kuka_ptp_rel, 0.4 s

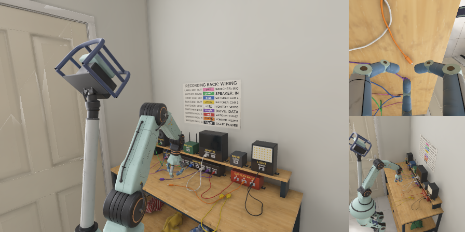R joints -21 20 101 7 49 -130, 427 207 78, -5 14 -99, -83 55 12, 34, tips 0 -25 133, 22 13 132, -22 12 133. Torso joints 233. Base. Camera -325 -543 628, 72 68 -15, 68 -73 -5

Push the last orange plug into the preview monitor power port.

PTP_REL {A1 -2.16, A2 3.22, A3 0.23, A4 -1.04, A5 -3.28, A6 -0.58}
